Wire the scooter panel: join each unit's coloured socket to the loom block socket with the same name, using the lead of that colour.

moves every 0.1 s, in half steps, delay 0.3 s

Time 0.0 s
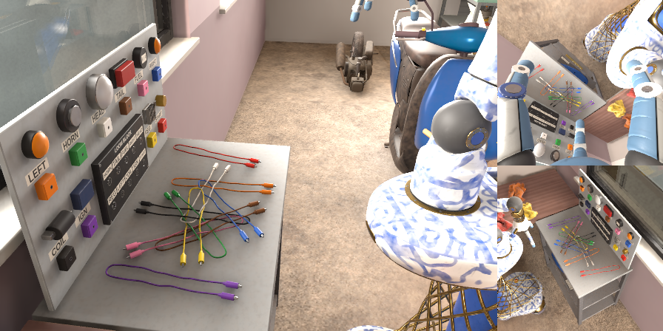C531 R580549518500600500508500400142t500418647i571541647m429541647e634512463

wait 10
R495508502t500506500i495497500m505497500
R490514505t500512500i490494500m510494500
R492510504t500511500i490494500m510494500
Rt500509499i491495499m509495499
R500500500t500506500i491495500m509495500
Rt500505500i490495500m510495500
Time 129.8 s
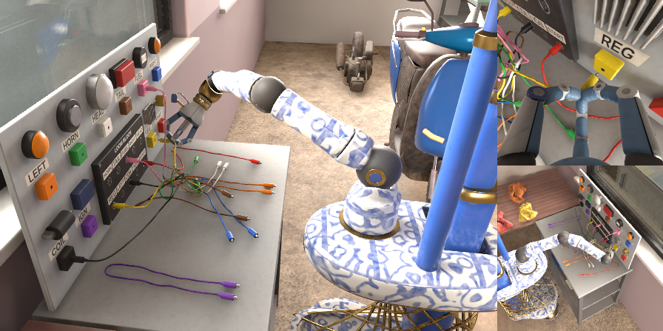C531 R440659560440565454482546587001t500493633i509505630m494507634e516602519

R493498502498500499500
R493498502
R491500501499502502500
R489500500502506507500
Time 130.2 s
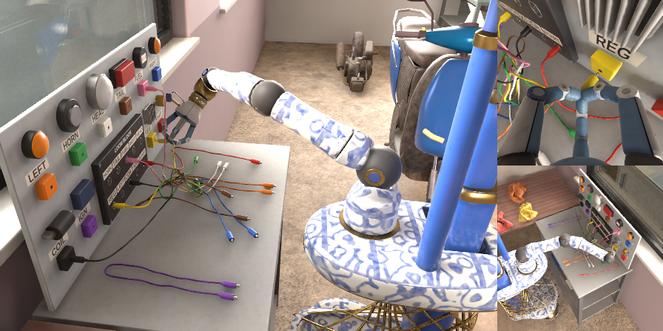C531 R438659561444567451486551585001t500493633i509505630m494507634e516606523

R489500500502510513500
R487500500501512515500
R488500498502510513500i499500500m506493495
R488500498502506507500
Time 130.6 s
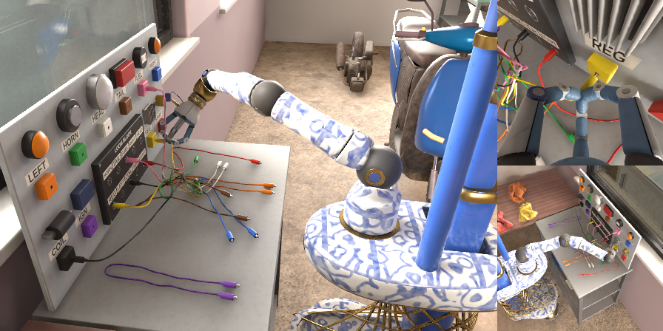C531 R437659561439564454487550586001t500493633i509505630m494507634e516605521

R490500499t500506496i499499499m507493494
Rt500507496i498499499m508493494
R492500499501500503500t500508495i497499498m509493493
Re494506494
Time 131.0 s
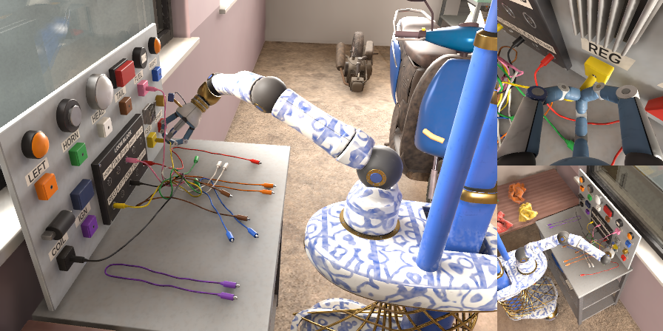C531 R436659561433561457489549587001t500492633i508505630m493506634e516602519

Rt500509495i497498498m510492492
Rt500509494i496498497m511491491
R490502499500500500500
Rt500510493i495497496m512490490
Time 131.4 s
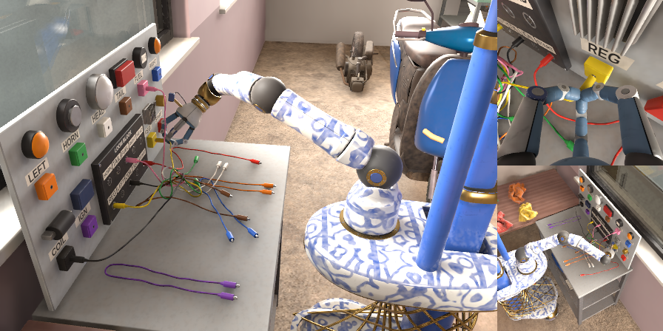C531 R436659561433561458489548587001t500493633i508504630m493506634e515603518

Rt500511493m513490489
R485500499501504504500i494496495m514490488
R480502497502506507500
R480502497502504505500t500512492i493496494m515489487
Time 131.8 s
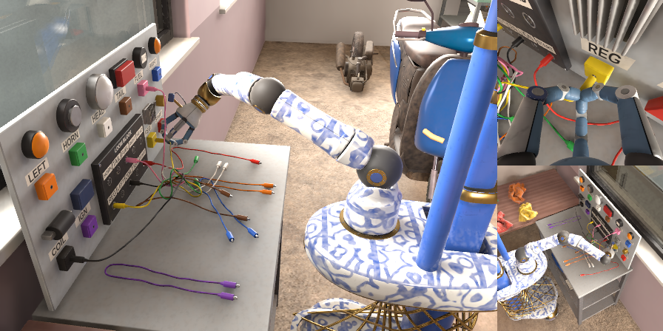C531 R436659561433561458489548587000t500493633i507504629m494506634e515603518

R478500496t500512491i492496493m515488486
hold
Rt500513491i491495493m517487485
R490500499t500514490i491494492m518487484
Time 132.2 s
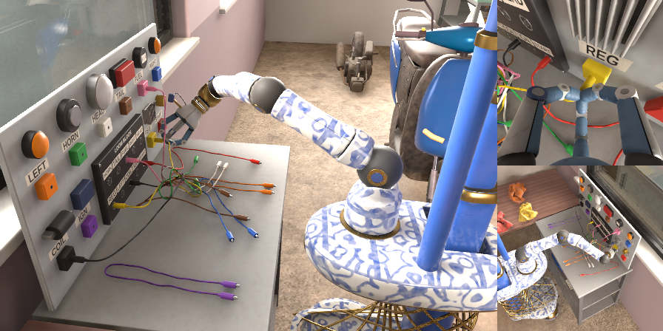C531 R435659561430559460490547587000t500493633i507504629m493507633e515602517

R498500499499500502500
R503500499i489494491m519486483
R506500500t500515489i489493490m519486482
Rt500515488i488493489m519486481
R504500499t500514490i490494492m517487484
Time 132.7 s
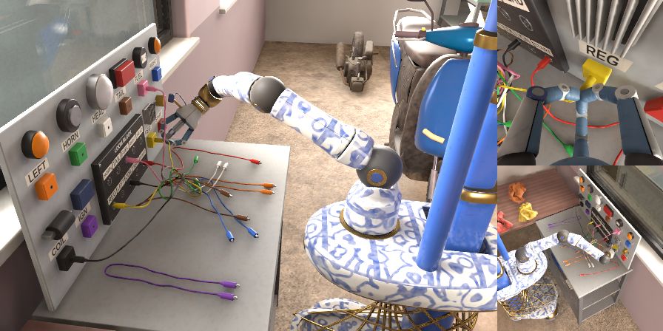C531 R435659561429559460490548587000t500493633i507504629m494507633e515601516

Rt500514489i489493490m518486482
Rt500516487i487492488m520485480
Ri486492487m521485479
Rt500510490i491494491m515488485
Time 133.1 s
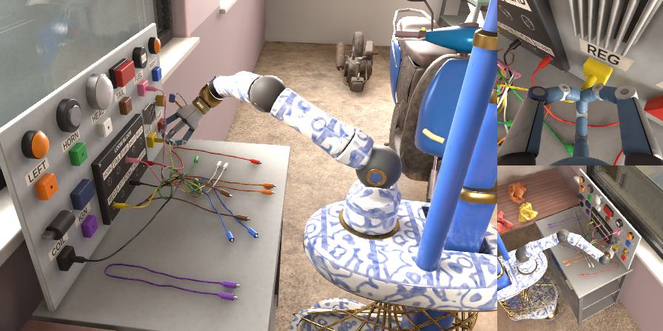C531 R436659561429558460490548587000t500494633i507504630m494507634e515601516

Rt500499496i499499498m503495494
Rt500491499i506503502m494500498
Rt500491500i506504503m492502499
Rt500491501m491503501
Rt500497500m496502501
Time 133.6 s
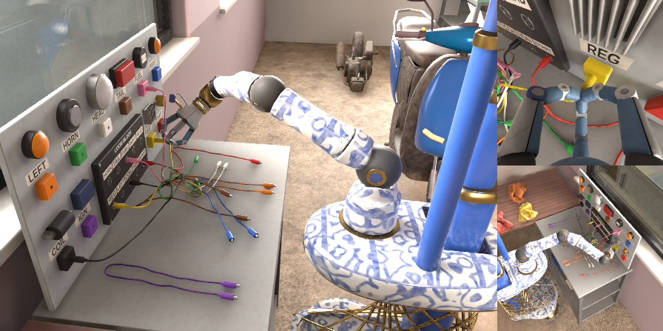C531 R436659561430559460490548587002t500491632i508504629m494506632e516601516

R500500500
Rt500501500
R502498501
R504498501t500497500i503502500m498501500
R514494503t500494500i506503500m495503500
R526488505503504497500
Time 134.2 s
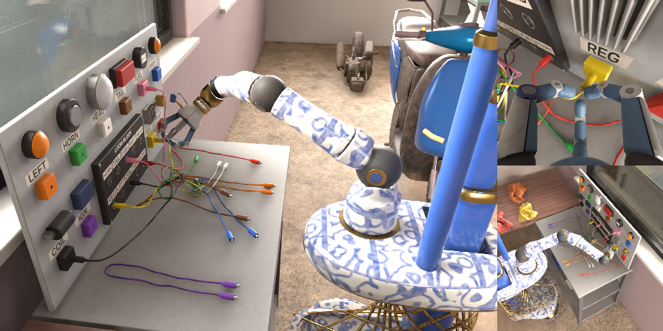C531 R436659561429558460490548587015t500484632i513508632m486508632e516600516

R544478503514514486500
R557470495524524475500
R562470473532534465500e514424369
R559476453537542460500e518434336
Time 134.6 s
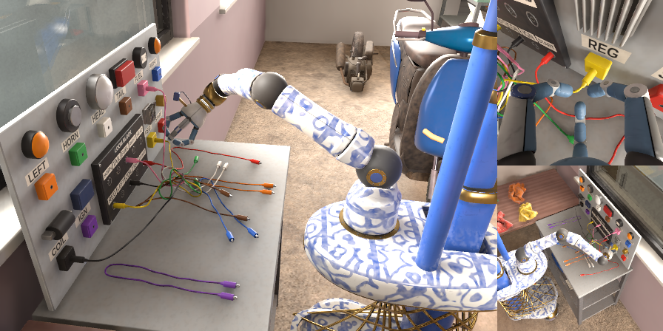C531 R442657562430563465496544589027t500479632i518510632m482511632e517595512

R548490430543544458500e520458318
R537502420543546458500e515496312
R524518419544546460500e501544316
R516528425544544465500e492586332
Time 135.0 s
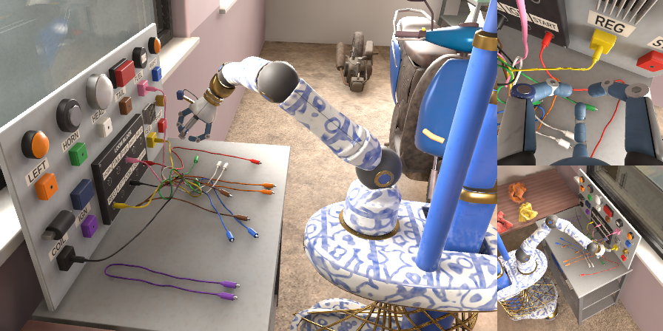C531 R453653556442582496525522594028t500478632i519511633m481511632e520583490

R509542439537534475500e488598371
R505550457525522483500e488590413
R502544477512512489500e490558456
R501532490
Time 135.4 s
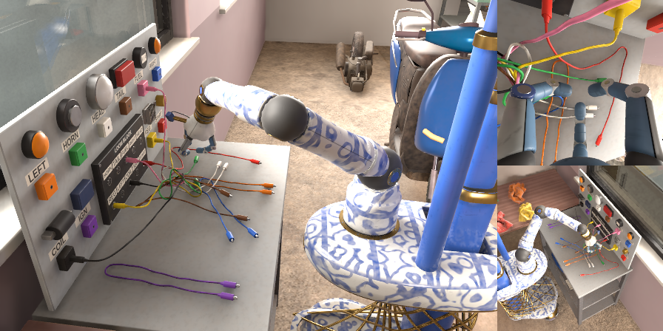C531 R459660540472588539556482581028t500478632i519511633m481511632e520594448

R501516498
hold
hold
hold
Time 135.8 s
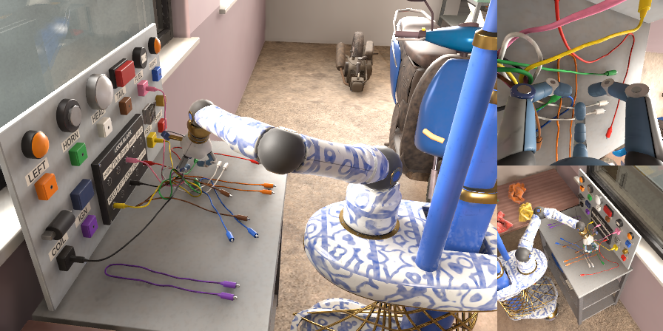C531 R460667537479587545560475576028t500478632i519511633m481511632e519602442

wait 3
R500506506
R499514515500504500500
R497524520496510499500
R498532518494514498500
R501534504492516497500
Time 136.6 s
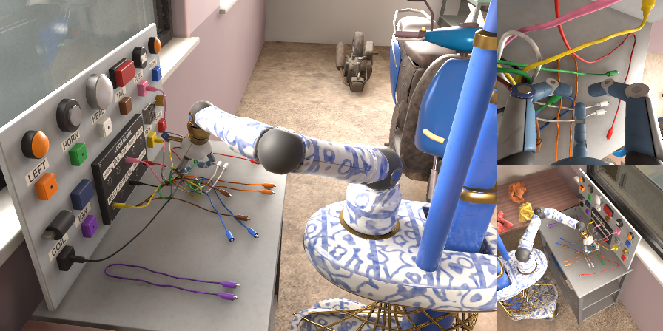C531 R460668538479587545560475576028t500478632i519511633m481511632e519602443

R504534489492516497500
R507524475494514498500
R511514468496512499500
R510504472496508499500
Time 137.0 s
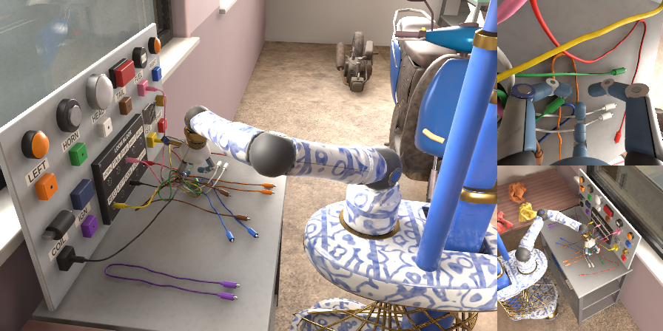C531 R460675540485589543567477571028t500478632i519511633m481511632e515606446

R507500481
R503500491
Rt500499500
hold
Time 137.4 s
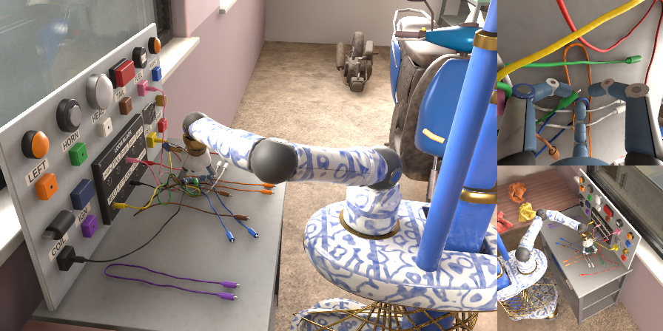C531 R462677534489591541572479566028t500478632i519511633m481511632e516608443

hold
hold
hold
hold
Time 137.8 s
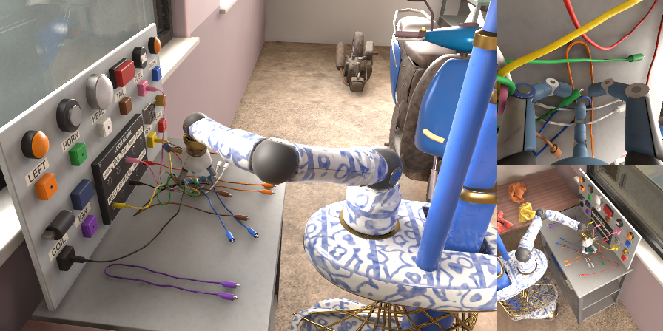C531 R462677534489591541572479566028t500478632i519511633m481511632e516608442

Rt500500501
hold
hold
hold
hold
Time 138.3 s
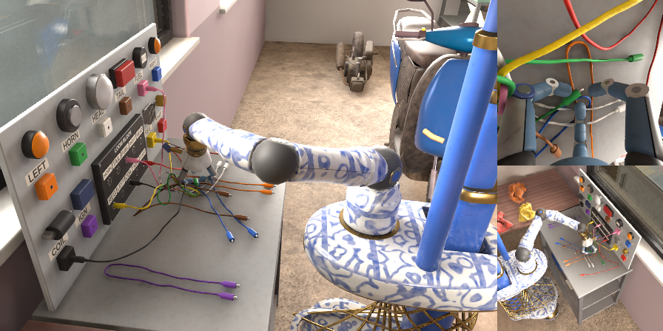C531 R462677534489591541572479566028t500478633i519511633m481511632e516608442

R504508495
R507516492
R505516493t500500499
R503510497t500503499i498499500m502499500
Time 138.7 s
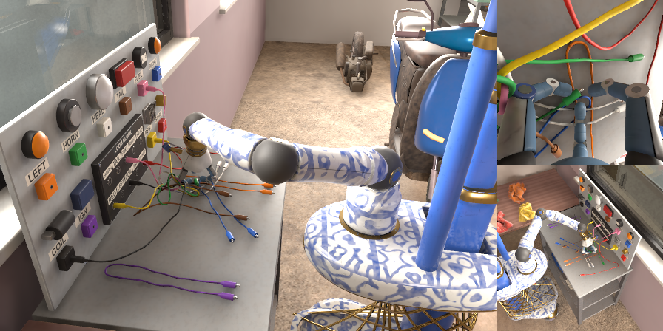C531 R462677533489591541572479566028t500478633i519511633m481511632e516608442

R501508498t500505499i496498500m503497500e499510496
R500508500t500505500i496498500m503497501
Rt500504500i496498500
Rt500503500i496498500m502496501
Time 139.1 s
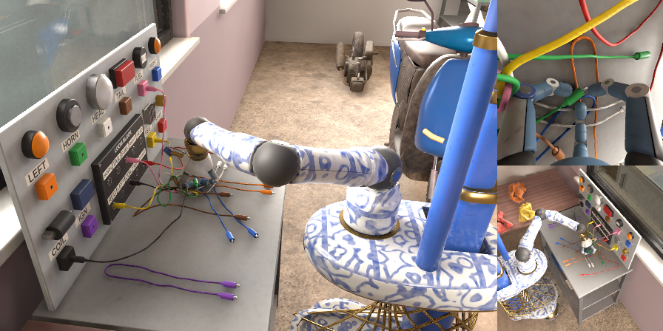C531 R463680532489591541572479566026t500479633i519511633m483511632e516609441

Rt500498500i496497500m503496500
R497506501t500499500i499499500m500498500
Rt500502499i496498497m503496498
Rt500504498i495498496m504496497
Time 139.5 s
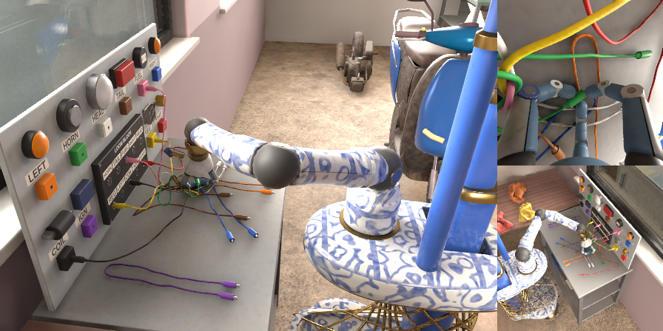C531 R464680532490591541572478566018t500484633i514508633m485511633e516610441

Rt500504498m504495497
Rt500503498i495497497m505495497
Rt500503498
Rt500504498i495497497m505495497
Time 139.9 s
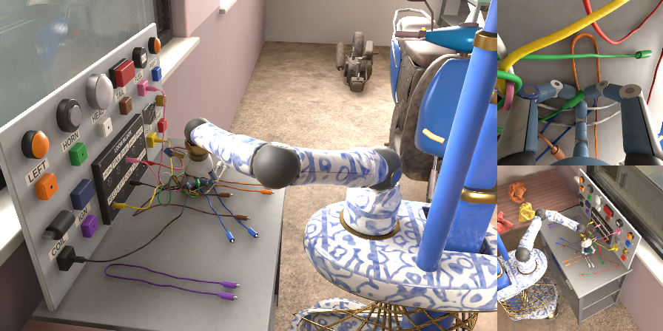C531 R464680532490591541572478566015t500484632i512507631m486510632e516610441

R497500501i495497497m506495496
R497496501i494497497
R497490501t500504498
R497482501i495497497m506495497
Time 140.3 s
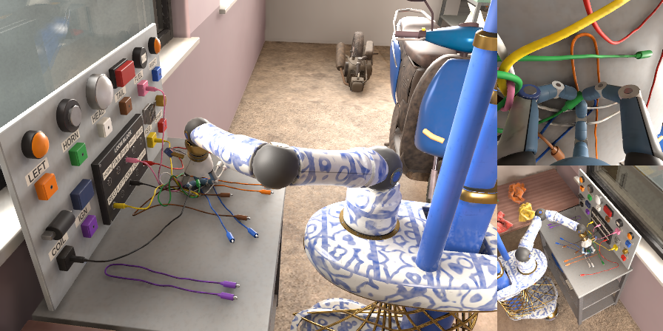C531 R464681532489591541572478566012t500486631i511506630m488509631e516610441

R500478500t500503499i497498499m504496498
R500478500
R500486500
R500494500m505496497
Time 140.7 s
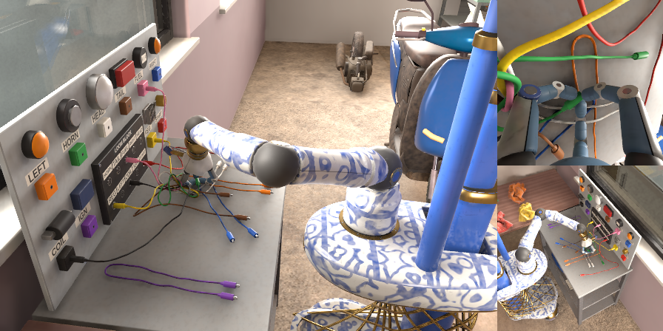C531 R463678532489591541572479566011t500486631i509506630m487508631e517609441

hold
hold
hold
R504500514
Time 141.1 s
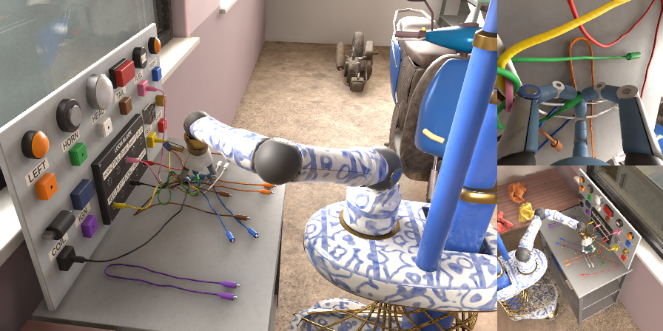C531 R463675532489591541572479566011t500486632i509506631m487508632e517608441

R506498532500504500500
R509498552500512500500
R510498563500518500500e472512543
R511500570500520500500e467520550
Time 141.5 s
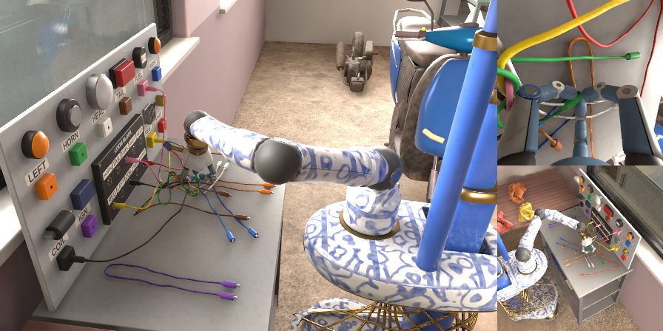C531 R464675534489590541572479566011t500486632i509506631m488508632e516607443

R511502570500522500500
R511506570499524502500
R509508569502522501500
R508512567502518501500
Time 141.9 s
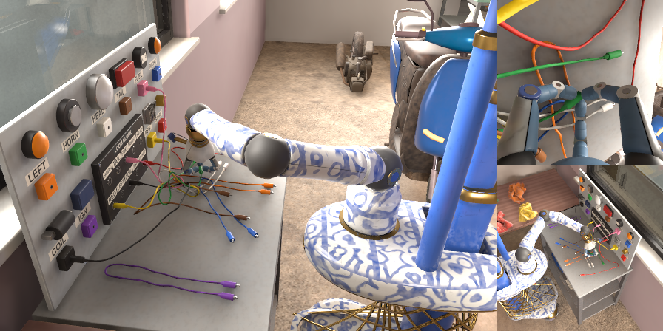C531 R466675548495591542580479556011t500486632i509506631m487508632e510610453

R508516560502514501500
R507518545500508500500t500505497i497498498m507497496
R505516527t500504498i498499499m506498497
R502510511t500501499i499500500m502499499
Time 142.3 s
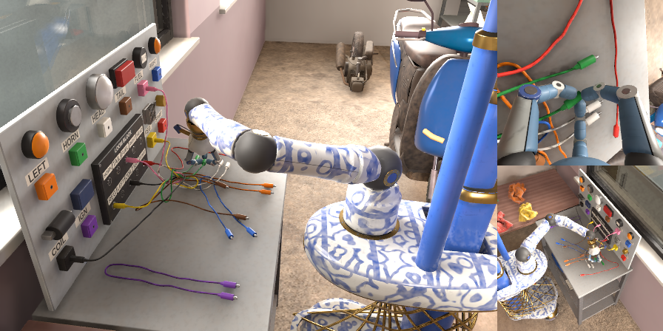C531 R468677562501591542588479543010t500486632i508505630m487507632e505614465

Rt500499500i501501500m499500500e499508497
Rt500498500i502501500m499501500
Rt500498500i503502501m498501500
Rt500495500i507504501m496503500
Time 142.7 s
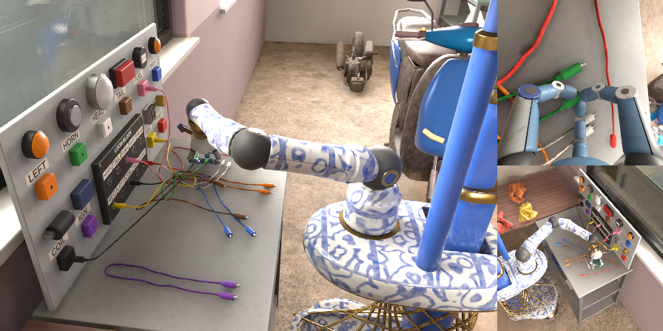C531 R468680566502591542589479541010t500485632i507505630m486508632e504616468

Rt500492500i511506502m493504500
Rm495503500
Ri507504501
Ri503502501
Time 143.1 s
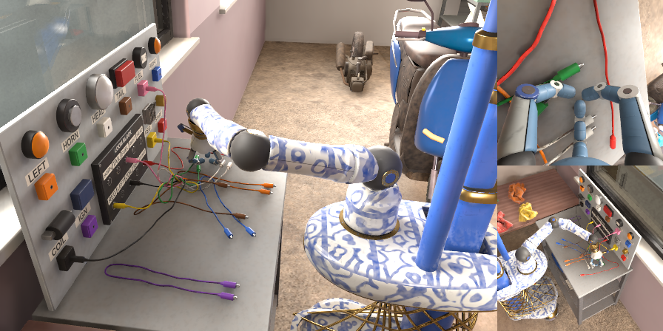C531 R469680567502591542589479541019t500481632i512507631m483509632e504616468

Rt500499501
hold
Ri501500500
hold
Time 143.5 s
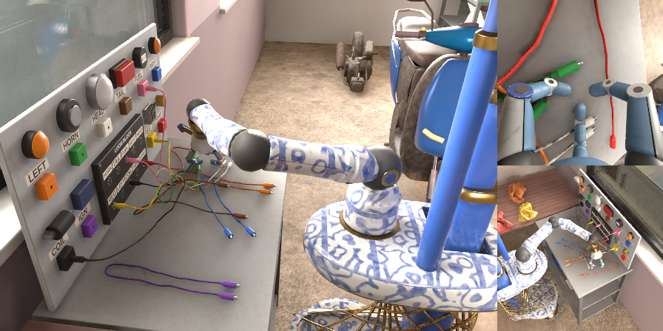C531 R469680567502591542589479541031t500476632i520512632m480512632e504616468

hold
R500494500
R501486496500502500500t500503500i498499500m502499500
R500474487t500506500i496498500m504498500
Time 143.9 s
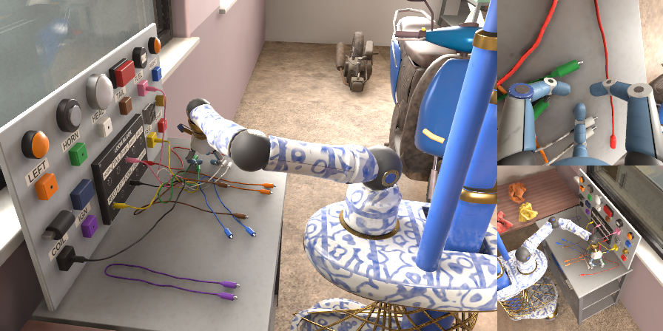C531 R469680566502591542589479541032t500475633i521512632m480512632e504616468

R500466477502506501500m504498500
R498468463509518499500t500504500i496498500m504498500
R496476452514530496500t500503500i496498500m504498500
R495484454514532496500t500503500i496498500
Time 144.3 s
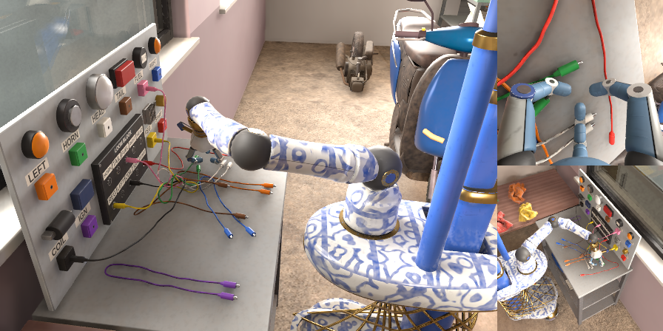C531 R468676565502590543589479540026t500479633i519511633m482510633e505614465

R496490463511528498500t500501498i497498498m503498498
R499494474509518499500t500501500i499499500m501499500
R500498483t500501499i498499499m502499499
R500498494501502498500t500503499i496497498m504497498
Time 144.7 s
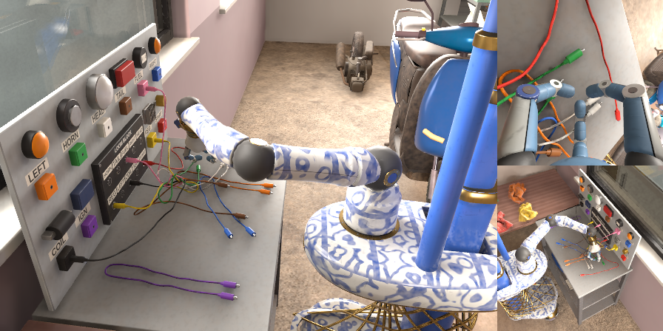C531 R468672557511587548594475523018t500483633i515509633m485509633e506618458

Rt500501500i499500500m501500500
R500500500t500500501i501500501m499501501
Ri502501502
hold
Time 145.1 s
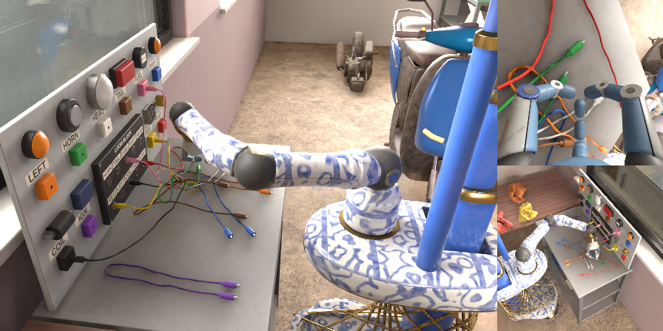C531 R468671553516585551596474514013t500485632i512507631m488507631e506621455

hold
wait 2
R501500490500496500500e505504485
R502500475500488500500e511502470
R495498460500476500500
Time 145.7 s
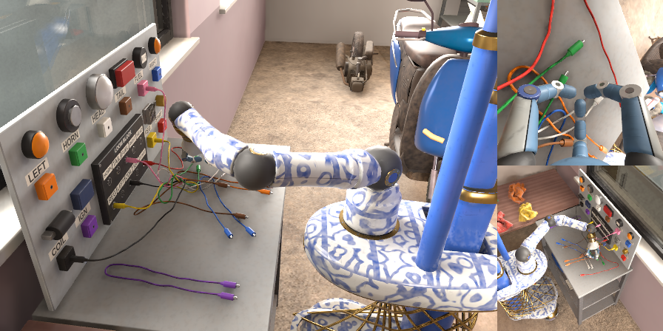C531 R468671553516585550595473514014t500485633i513507633m487508632e506621456

R489498454500468500500
R486500461500474500500
R486500474500486500500
R489500488
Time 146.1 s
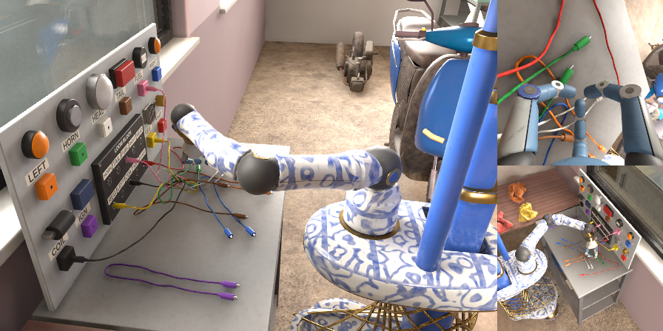C531 R467671547510585552593474526014t500485633i513507633m487508632e510619447

hold
R500500500
hold
hold
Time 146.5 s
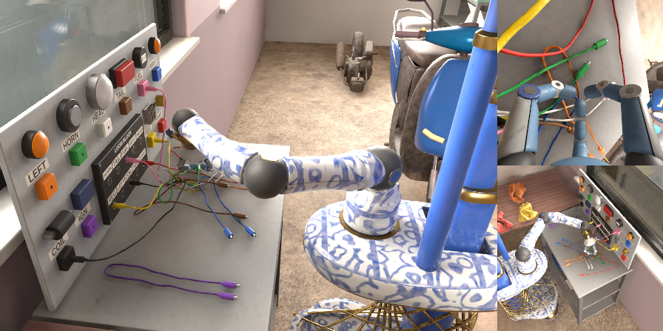C531 R465671542505585553590474534014t500485633i513507633m487508632e512619444

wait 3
R499512515500496500500
R496526528500494500500
R495534532500494500500
R496534524500496500500
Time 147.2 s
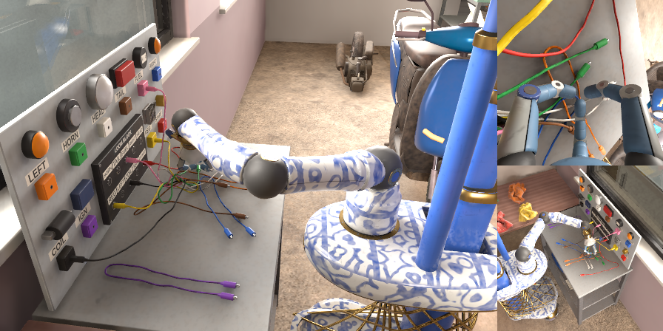C531 R465672543504585553590473535014t500485633i513507633m487508632e511619445

R497532514
R499526504t500503500i498499500m502499500e495518502
R500516500t500505500i496498500m504498500
R500512500t500505500i499500500
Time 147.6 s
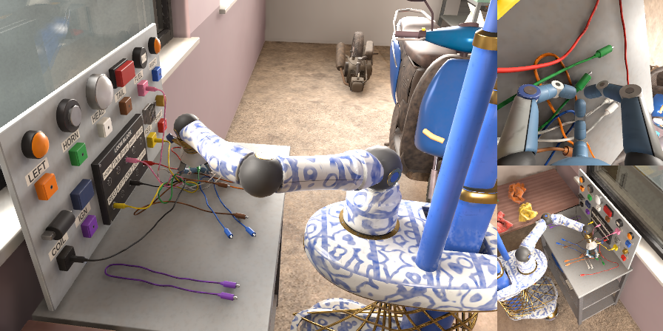C531 R464679548503585553589473538014t500485633i513507633m487508632e509621449

R500514500t500505500i499500500m503497501
R500514500t500499500m503496500
Ri499500500m503496500
Ri499500500m503496500
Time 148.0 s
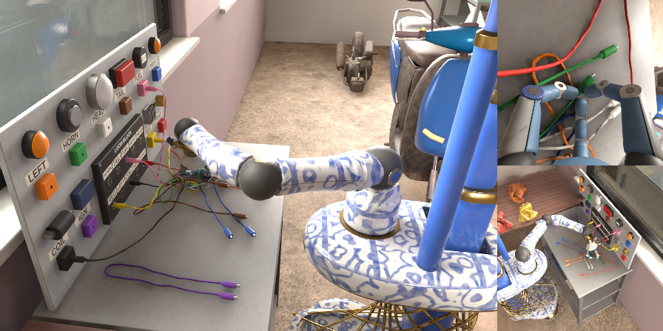C531 R464680548503585553589473538010t500489633i514508632m491508632e509623448

Ri500500501m503496500
R499510502t500501500m499498500
R499504502t500504498i495498498m503496497
R499496502
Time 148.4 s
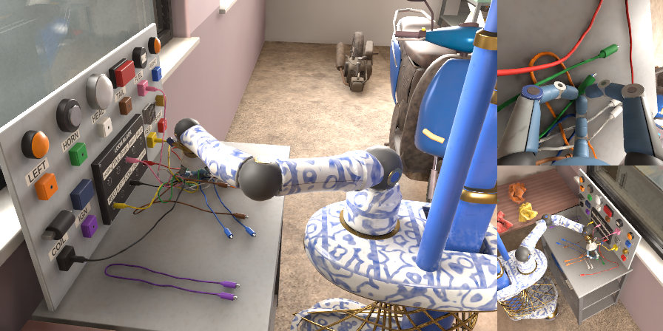C531 R464681548503585553589473538010t500488633i515508632m494506633e509623448

R499486502
R499478502t500504498i496498499m504496497
R500472500t500504498i497498499m505495496
R500468500t500505497i497498498m506495495
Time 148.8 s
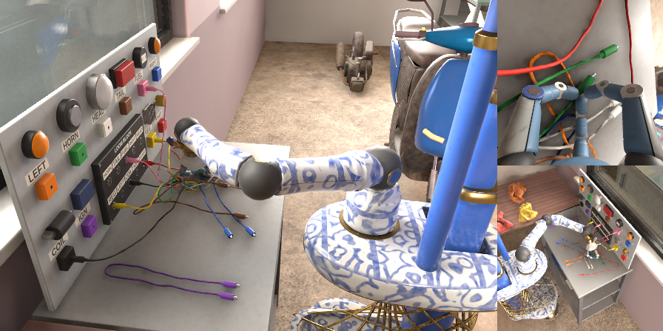C531 R464680548503585553589473538006t500489632i512507631m494506632e509622448

R500468500t500505497i497498498m506494494
R500472500t500505497i497498498m507493494
R500482500i497499499
Rt500505497
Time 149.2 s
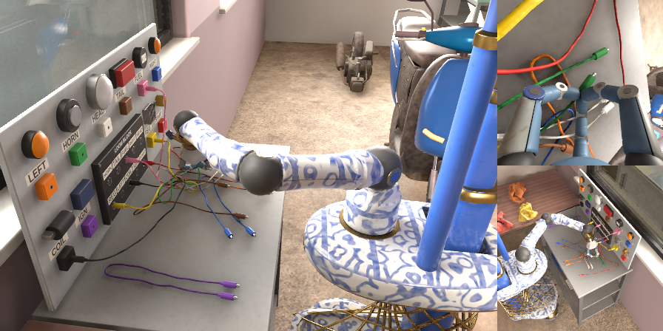C531 R464673548503585553589474538002t500491632i509505629m495506632e509619449

hold
hold
hold
hold
hold
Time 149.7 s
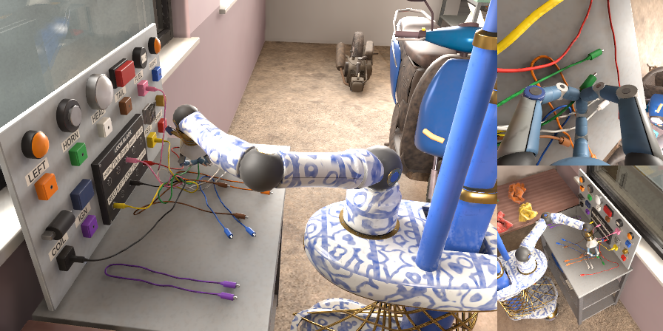C531 R464671548503585553589473538002t500491632i509504629m495506633e510617449

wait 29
R510492495t500506497i496499498m508493494
R523482489500498500500t500509494i493497495m511491490e511492481
R543466475498494499500t500511493i490495493m514489487
R558450461496490501500t500511492
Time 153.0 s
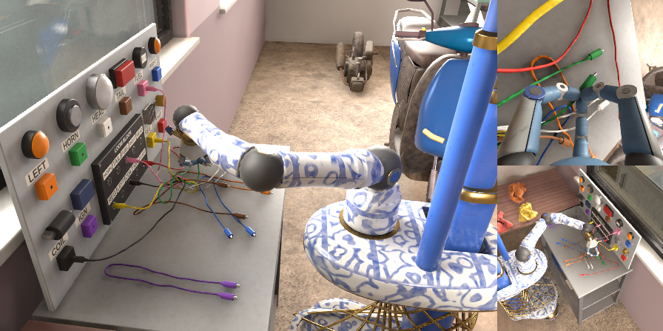C531 R464671548503585553589473538002t500491632i509504629m495506633e510617449

R564434444494478500500t500512491i489495492m515488485
R561428428490466499500t500513490i488494490m517486483
R552426414490458499500t500515489i486493489m519485481e595416442
R540432404489456500500t500515488i485493487m520485479e602428447
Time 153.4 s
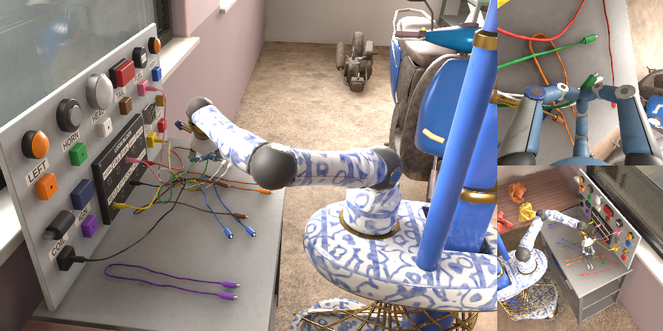C531 R475661540497586551585475546000t500492632i508503629m495506633e519607438

R525440394491454501500e606440453
R514450388491452501500t500516488e608450460
R501462384493452502500
R489472382496452505500
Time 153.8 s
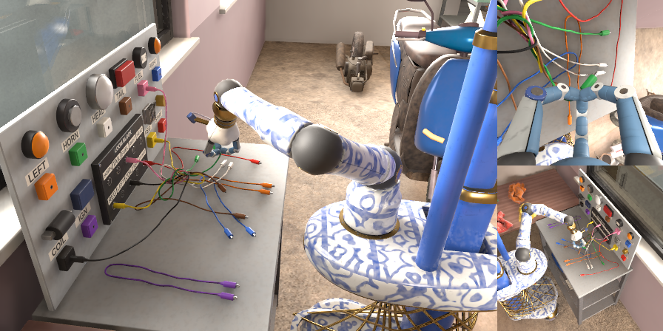C531 R483647520481589542566480572000t500492633i507503629m495507633e541591427

R473486384498454506500
R458498390497454508500t500516487i484492487m520484479
R435512401499452508500
R419518418500452511500m520484479e499484515
